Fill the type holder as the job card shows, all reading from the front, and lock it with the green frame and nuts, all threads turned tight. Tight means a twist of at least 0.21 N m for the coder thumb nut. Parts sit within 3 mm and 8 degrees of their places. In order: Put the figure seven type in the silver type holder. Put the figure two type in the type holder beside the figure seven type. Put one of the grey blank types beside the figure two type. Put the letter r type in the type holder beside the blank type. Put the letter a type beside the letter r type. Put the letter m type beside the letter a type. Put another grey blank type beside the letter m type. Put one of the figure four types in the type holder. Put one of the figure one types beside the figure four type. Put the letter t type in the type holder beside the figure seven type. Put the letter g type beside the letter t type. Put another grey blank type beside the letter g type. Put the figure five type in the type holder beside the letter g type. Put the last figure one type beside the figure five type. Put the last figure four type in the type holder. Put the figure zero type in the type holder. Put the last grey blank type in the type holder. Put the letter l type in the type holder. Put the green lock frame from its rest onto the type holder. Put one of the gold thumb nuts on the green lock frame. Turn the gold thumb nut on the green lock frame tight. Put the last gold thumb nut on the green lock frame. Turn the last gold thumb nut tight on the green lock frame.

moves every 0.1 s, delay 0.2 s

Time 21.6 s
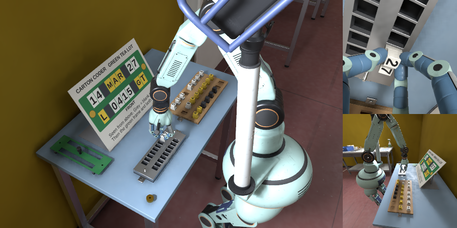C545 R487751468498600502420498560011t500474646i508503647m496504647e532614464

hold
hold
Rt500497500i503502500m497502500
Rt500487500i506504500m494504500
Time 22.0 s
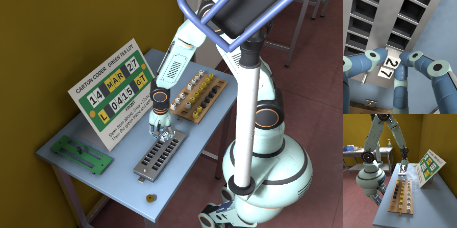C545 R487753468498600502420497560011t500474646i508502647m496504647e530615464

Rt500488499m494504500
Rt500488499i506504500m494503500
Rt500493500i503502500m495502500
Rt500498501i500501500m497500500
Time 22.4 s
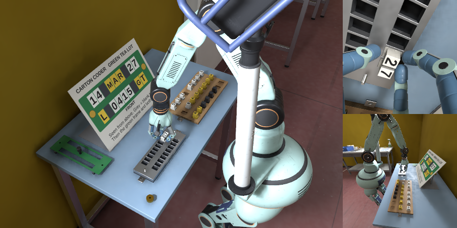C545 R487753468498600502420497560026t500463646i513505647m491507646e530615464

Rt500501501i499501500
hold
hold
Ri499500500
